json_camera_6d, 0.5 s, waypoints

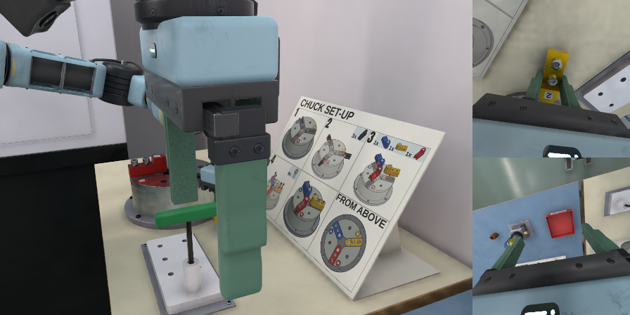R -20 41 242, 2 95 31, -36 -28 89, 110. L -19 127 827, 3 95 30, -62 26 -74, 32. Base. Camera 413, -2 -95 -31
{"right": {"position": [-0.020, 0.041, 0.242], "rotation": [-0.933, 0.132, -0.336, -0.360, -0.281, 0.890], "gripper": 0.110}, "left": {"position": [-0.019, 0.127, 0.827], "rotation": [0.784, 0.168, -0.597, -0.620, 0.256, -0.742], "gripper": 0.032}, "base": [0.000, 0.000, 0.000]}

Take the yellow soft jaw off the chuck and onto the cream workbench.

{"right": {"position": [-0.020, 0.041, 0.242], "rotation": [-0.933, 0.131, -0.336, -0.360, -0.281, 0.890], "gripper": 0.110}, "left": {"position": [-0.018, 0.140, 0.832], "rotation": [0.784, 0.168, -0.597, -0.620, 0.256, -0.742], "gripper": 0.001}, "base": [0.000, 0.000, 0.000]}
